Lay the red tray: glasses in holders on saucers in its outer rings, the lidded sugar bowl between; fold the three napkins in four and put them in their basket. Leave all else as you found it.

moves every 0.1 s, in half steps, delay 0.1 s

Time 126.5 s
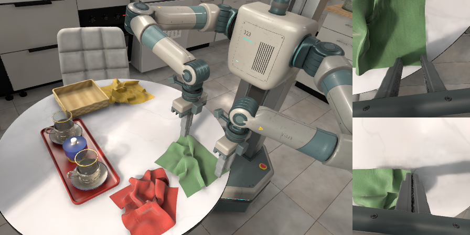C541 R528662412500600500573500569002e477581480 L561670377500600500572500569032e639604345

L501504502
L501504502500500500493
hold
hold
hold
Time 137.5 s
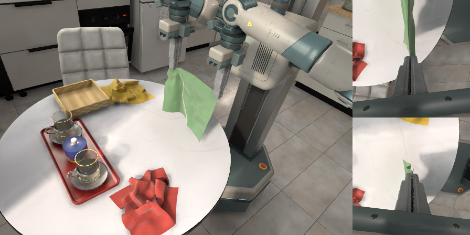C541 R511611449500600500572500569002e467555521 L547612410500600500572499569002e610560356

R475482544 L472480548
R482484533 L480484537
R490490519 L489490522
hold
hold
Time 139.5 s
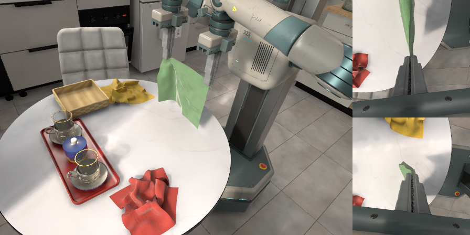C541 R505608458500600500572500569002e466555531 L541608420500600500572500569002e601556362

hold
hold
hold
hold
hold
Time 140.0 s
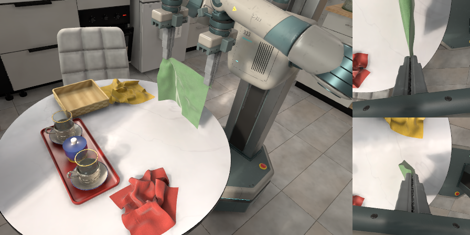C541 R505608458500600500572500569002e466555531 L541608420500600500572500569002e601556362

hold
hold
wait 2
L503500501
R501502502 L504502500
R499506503 L506506499
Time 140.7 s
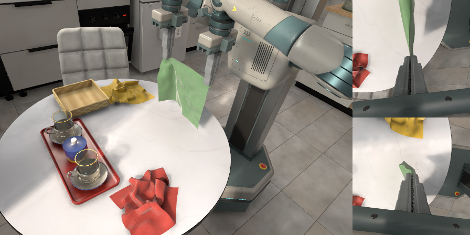C541 R505608458500600500572500569002e466555531 L541608420500600500572500569002e601556362

R500508504e498502508 L505508497
R498510505 L505510497
R498510505500502500500 L507510496
R498510505 L507510496
R498510505 L506510494
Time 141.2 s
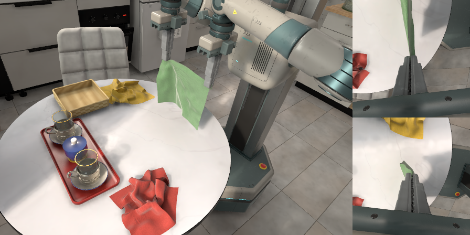C541 R504610459500600500573500569002e465556532 L541610419500600501572500569002e601557361

R503498501500500500500 L503498501
hold
L503492501
hold
hold
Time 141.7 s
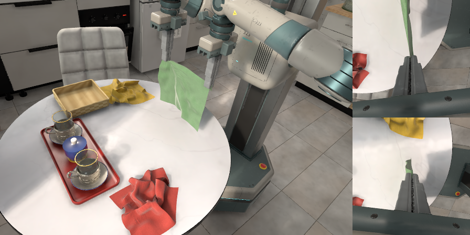C541 R504610459500600500573500569002e465556533 L541611419500600501572500569002e601558361

hold
hold
L503498501
hold
hold
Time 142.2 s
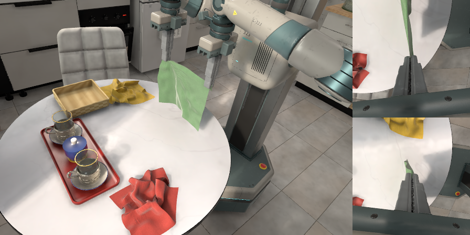C541 R504610459500600500573500569002e465556533 L541611419500600501572500569002e602558361

hold
hold
hold
hold
L502500499
R500504500 L502506499
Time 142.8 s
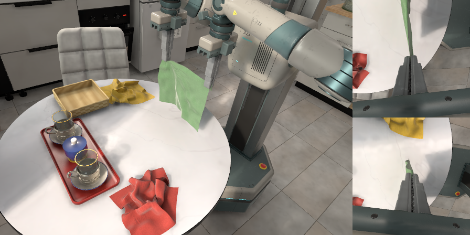C541 R504610459500600500573500569002e465556533 L541610419500600501572500569002e601558361

R497514499 L501514497498502501500
R496526498 L500526496
R495536496 L499536494
R492544493 L495544491
R490548490 L491548489
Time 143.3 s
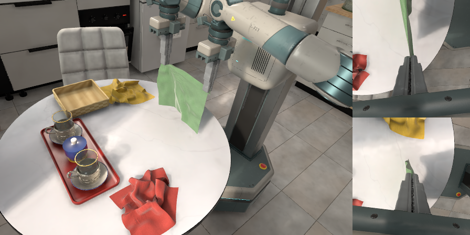C541 R504615458500600500573500569002e464558532 L541615418500600500573500568002e601560360

R484548484 L486548483
R478544481 L480544477
R472540475 L474540471
R468538472 L471538468
R467536470 L468538468
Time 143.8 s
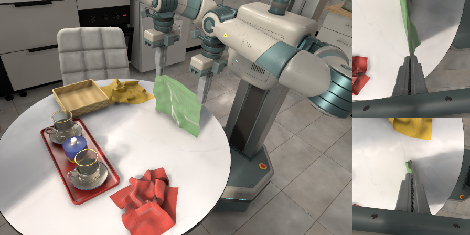C541 R499625454501600500573499569002e463565530 L536625414500600500573500568002e600567359

R467536470499500503500e498518480 L468538468
R467536470 L468536468
R467536470 L471536468
R466534469 L470536467
R466534469 L468534468e491522500
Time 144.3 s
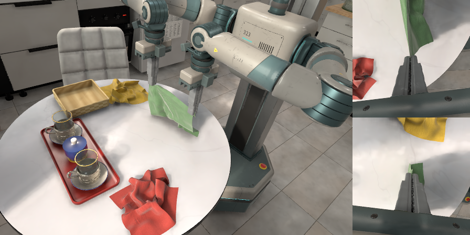C541 R492632448500600500573500569002e462569527 L529633408500600500573500568002e598573358

R466534469 L467534466497500499500e487516505
R463534468 L467532466
R463532468 L467532466
R463530468 L467532466
R463530468 L466532464
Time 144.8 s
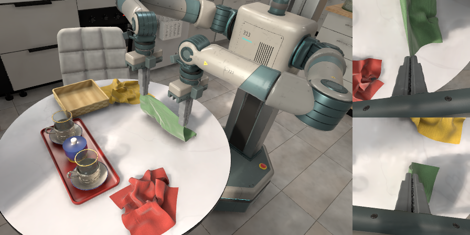C541 R485640441500600500573500569002e462574523 L522640401501600500573500568002e596577359

R465532467 L467532466
R465532467 L466530464
R462530466 L466530464
R463530468 L466532464
R463530468 L466532464
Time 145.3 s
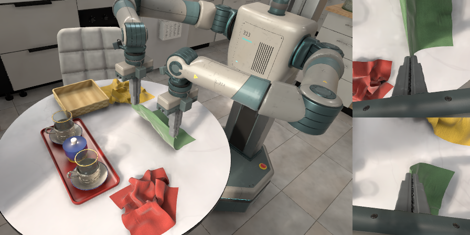C541 R477647433500600500573500569002e462578518 L515647394501600500573500568002e593582360

R463530468e505514465 L466532464
R463530468 L467530466
R466528469 L468530468
R468526472 L472526470
R474520478 L478522473
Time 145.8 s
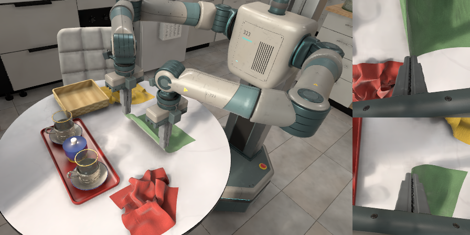C541 R470653426500600500573500569002e463582512 L507653387501600500573500568002e589586362

R481516483 L485516481
R490508490 L491510489
hold
R497498499
hold
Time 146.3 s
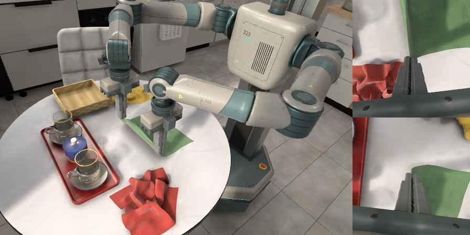C541 R467656424500600500573500569002e464584509 L504656384500600499573500568002e587588364

hold
R503498505 L505496502
R509496511 L511496507
R517494518 L518494515
R523492524 L523492521
R527492528 L529492527e516494491
R531492531 L533492530e513492490
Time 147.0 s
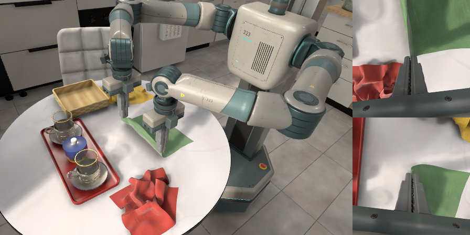C541 R469656426500600500573500569002e463583511 L506656386500600499573500568002e588588363

R532492532 L535492533500498500500
R533492534 L535492533
R536500535 L536498535
R533504534 L535502533502500499500
R534508531 L535506533
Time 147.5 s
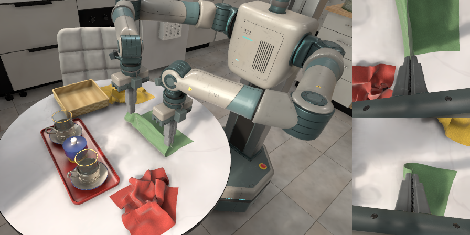C541 R475655432500600500573501569002e462582516 L513655393500600499572501569002e591587361

R534510531 L536510530
R534512531 L536512530
R534512531 L536512530
R534512531 L536514530
R533514530 L536514530e510506494
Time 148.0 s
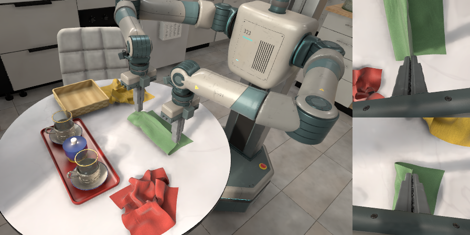C541 R482658439500600500573501569002e461584521 L519657400500600500572500569002e594589359

R533516530 L535518529
R532520528 L534520527
R527524524 L530524524
R522528519 L525528520
R514530513e500510500 L516530512
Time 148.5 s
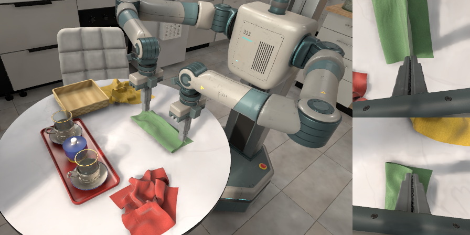C541 R488662445500600500573501569002e460586525 L526661406500600500572500569002e596590358

R506528506e501510497 L506530503
R498524501 L502526499e499516503
R496518498e500516496 L498520497
R496510498e499512498 L499510498
R500510500
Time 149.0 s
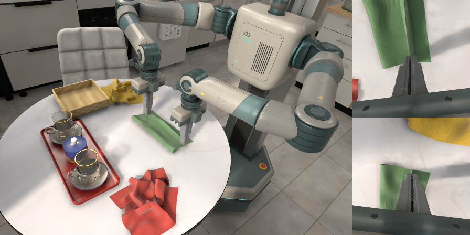C541 R489667446500600500573500569002e460588525 L527667407500600500572500569002e596594358

hold
hold
hold
R503500501 L501502497
R503494501 L502496496
R500484500 L503490498
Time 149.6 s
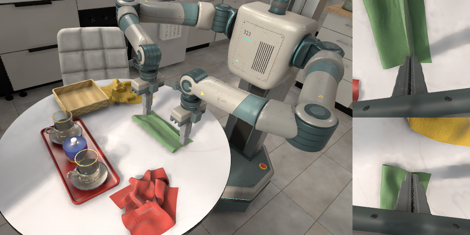C541 R489668446500600500573500569002e460589524 L527667407500600500573500569002e596594358

R501478502500500500540 L504486500500500500540
R503482501500500500540 L503486501498500501540
R503490501500500500540 L501490502498500501540
R503496501500500500525 L501494502500500500518
hold
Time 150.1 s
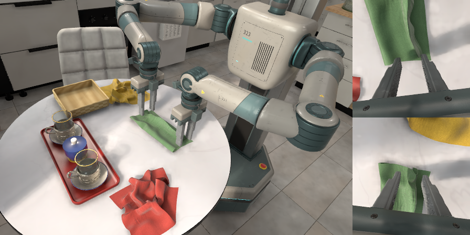C541 R489665446500600500573500569044e460588525 L527665407500600500572500569053e596593358

hold
hold
hold
R502498499
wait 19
R506498499 L502498503
R510498497 L501498506
R515498494 L500500512
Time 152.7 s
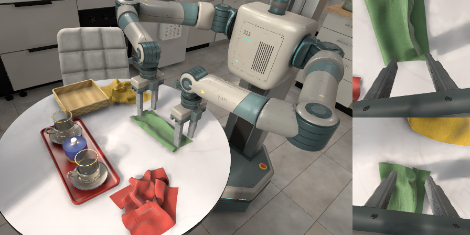C541 R489665445500600500573500569060e460588525 L527665407500600500572500569060e596593358

R517498490 L500500516
R523500487 L499500519
R524500486501498502500 L498502522
R524502486 L497504520
R523506487 L498508517
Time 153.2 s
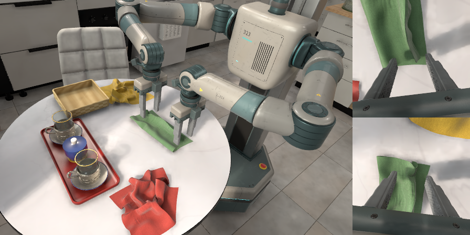C541 R493666443500600500573500569060e461588521 L526666410500600500572500569060e594593359

R517510490 L498510513
R514514492 L499514507
R509514495 L499512503
R505514497 L499510503
hold
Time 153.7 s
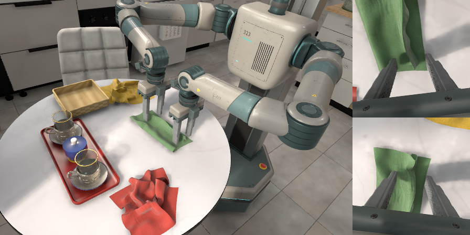C541 R496668441499600500572500569060e461589518 L526668412500600500572500569060e592595360

L501502502
hold
hold
R503498501500500500470 L503498501501500502470
hold
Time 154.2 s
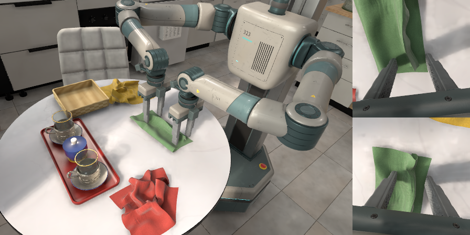C541 R496669441499600500572500569055e461590517 L525669412500600500572500569060e592595360

hold
hold
R502498499500500500485 L502498499500500500485
hold
hold
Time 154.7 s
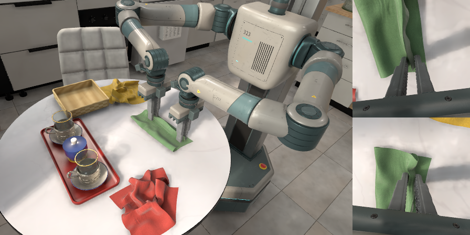C541 R496669441500600500572500569015e461590517 L525669412500600500572500569015e593595360

hold
R501498502500500500492 L501498502500500500485
R501498502500500500492
R501498502500500500495
R503498501500500500495
hold
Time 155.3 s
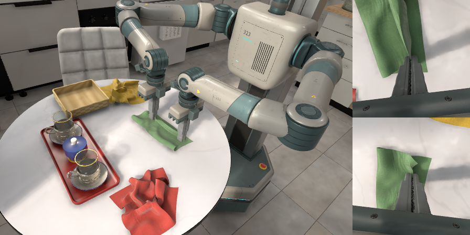C541 R496669441500600500572500569002e461590517 L525669412500600500572500569002e592595360

hold
R500490500 L502492496
R498482497 L501484493
R493472492498502501500 L499474487498502501500
R490466490 L495466482
R482462485 L489462476
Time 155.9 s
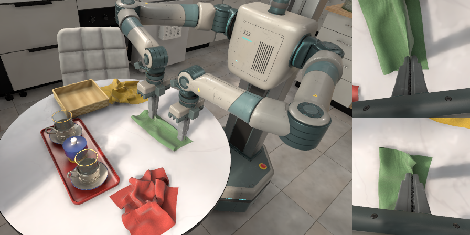C541 R495666440500600500573500569002e461589517 L525666411500600500573500569002e593594360

R477460479e503476489 L480462472
R471462473e505476484 L473464469
R469464469 L469466469
R466468469e502490487 L468468468e487478510
R465470467e506488478 L465472467
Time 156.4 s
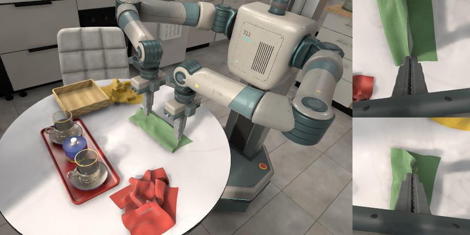C541 R490659435500600500573500568002e462584516 L520659405500600500573500568002e593590360

R462478466 L464478465
R461488464 L463488463
R463496463 L460496463
R460502463 L460502463
R460506463 L460506463
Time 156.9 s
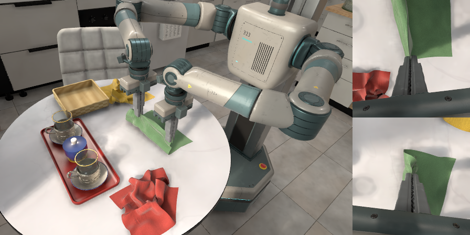C541 R482656428500600500573500568002e463583511 L512656397500600500573500568002e590588362

R460508463 L460508463
R461510464 L461510464
R461514464 L461514464e473508517
R464520465 L464520465e473510517
R466526469 L467526466e473512517
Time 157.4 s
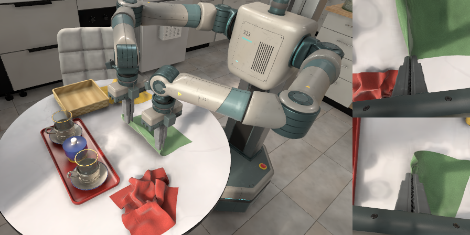C541 R473658420500600500573500569002e465585505 L503658389500600500573500568002e586590364

R470530471 L470530471498500501500
R472526475 L474526474
R477520479 L479520480
R484514484 L485516486
R492508491 L492508491
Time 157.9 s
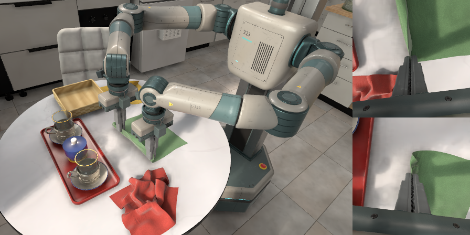C541 R467664414500600500573500568002e467588499 L497664384500600500573500568002e582592368

hold
R500500500
hold
hold
hold
R503498501500500500534 L501498502500500500534
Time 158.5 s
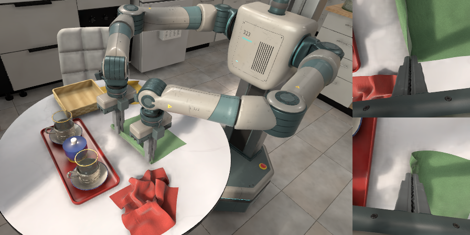C541 R466665413500600500573500568002e467589498 L497665383500600499573501568002e581593368

hold
hold
hold
hold
hold
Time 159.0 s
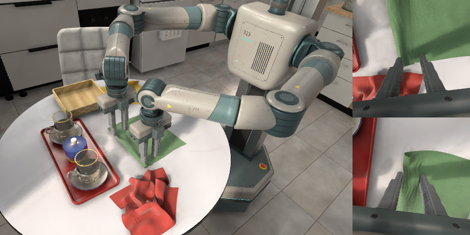C541 R466665413500600500573500568036e467589498 L496665383500600499573501568036e581593368

hold
R500488500 L502490499
R500480500 L502482499
R500466500 L501470497502498499500
R503458501 L502462499
R505458509 L506460503
R510464517 L513464511
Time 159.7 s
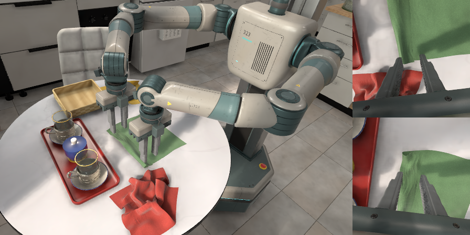C541 R466661413500600500573500568036e467587498 L496661382500600500573500569036e581591368

R517478534 L527476519
R524490546 L536486528
R530498552 L542496534
R531500554 L544500537
R530502552 L543502535e519502485
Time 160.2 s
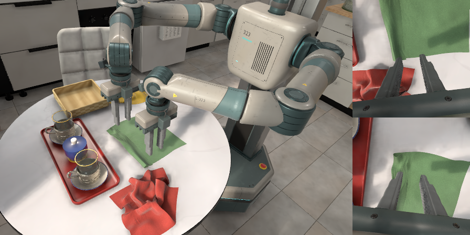C541 R469657420499600500573501568036e465584505 L501657386500600500572500569036e584589366

R525502548 L539502533e516500488
R521502541 L533502525e513500490
R518502531 L525502520e510502494
Re497500511 L516498512
R507498508 Le500500500
